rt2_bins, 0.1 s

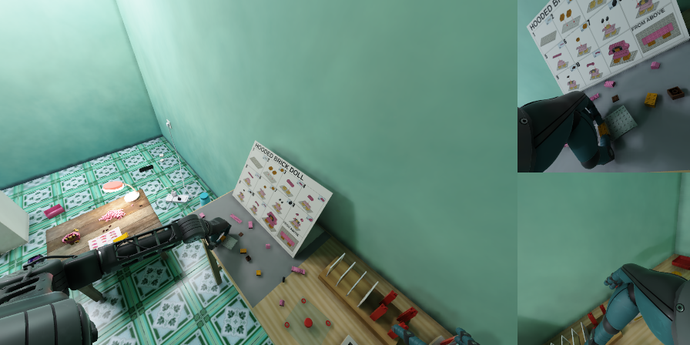R 521 -66 1057, 50 57 -65, 72 -69 -5, 96, tips 15 -12 123, 21 106 124, 4 106 125, -13 107 122. L 396 523 762, 0 -1 -100, -95 -32 0, 10, tips 18 -29 107, 18 -63 108, 6 -45 63, -11 -42 56. Base. Head 51 41. Camera 214 65 1541, 48 58 -66, 77 -64 0

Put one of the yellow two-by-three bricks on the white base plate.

0 128 128 128 128 128 128 0 128 128 128 128 128 128 128 128 128 128 128 128 128 128 127 128 128 128 255 128 128 128 128 128 128 128 128 128 128 128 128 128 128 128 128 128
